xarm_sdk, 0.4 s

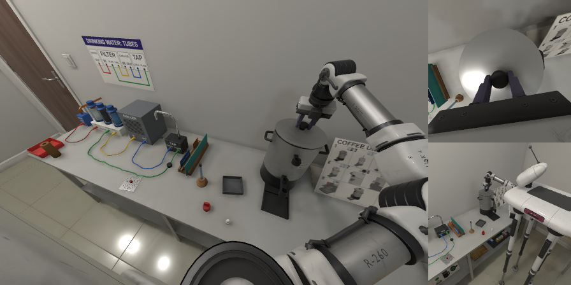R 837 -153 364, 22 0 -98, -2 -100 0, 35. Base. Camera 248 29 715, 69 26 -68, 35 -94 0
arm.set_servo_cartesian([837.1, -152.8, 364.2, -179.9, -12.5, -1.3])
arm.set_gripper_position(270)
base.move(0.0, 0.0, 0.0)

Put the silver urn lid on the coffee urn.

arm.set_servo_cartesian([837.0, -152.3, 355.8, -179.9, -12.5, -1.3])
arm.set_gripper_position(178)
